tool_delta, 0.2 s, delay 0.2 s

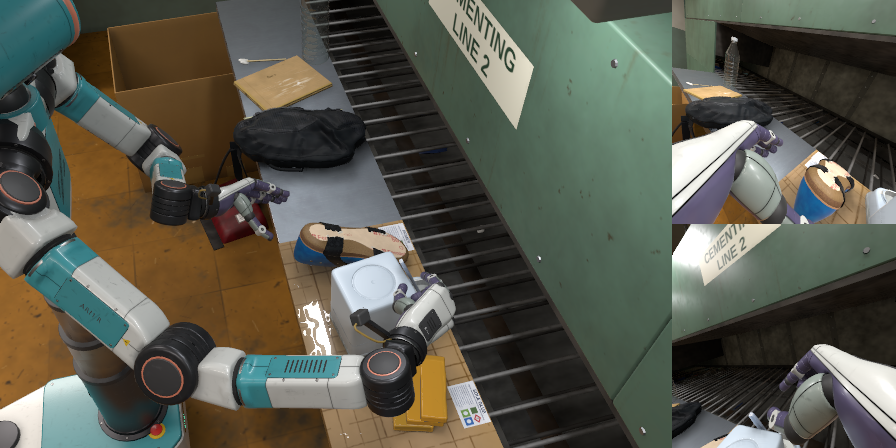R 137 861 639, -13 50 85, 87 -36 34, 10, tips 15 27 122, 15 68 123, 6 36 86, -8 32 78, -18 32 70. L -116 968 893, 79 57 -20, -24 0 -97, 93, tips 15 10 122, 21 -104 119, 4 -105 123, -13 -106 119, -29 -102 98. Camera 1107, 0 75 67, 100 -1 0

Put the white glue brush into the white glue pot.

done
